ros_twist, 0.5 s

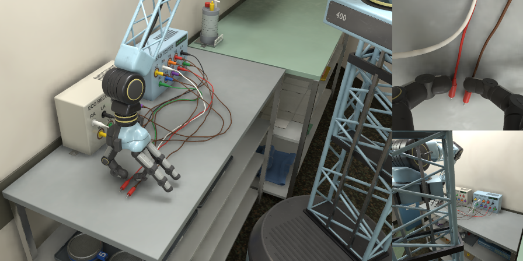R 767 -146 15, 4 14 -99, -70 71 7, 16, tips 0 -21 158, 30 125 157, 0 19 160, -30 124 157. Base. Camera 1048 683 790, -42 -71 -57, -87 48 4

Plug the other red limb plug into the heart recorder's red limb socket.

twist: {linear: {x: 0.000, y: -0.001, z: -0.020}, angular: {x: 0.00, y: -0.01, z: -0.01}}
gripper: {position: 0.016}
thumb: {thumb_x: 0.000, thumb_y: 0.000, thumb_z: 0.000}
index: {index_x: 0.000, index_y: 0.000, index_z: 0.000}
middle: {middle_x: 0.000, middle_y: 0.000, middle_z: 0.000}
ring: {ring_x: 0.000, ring_y: 0.000, ring_z: 0.000}
cmd_vel: {linear: {x: 0.000, y: 0.000}, angular: {z: 0.000}}
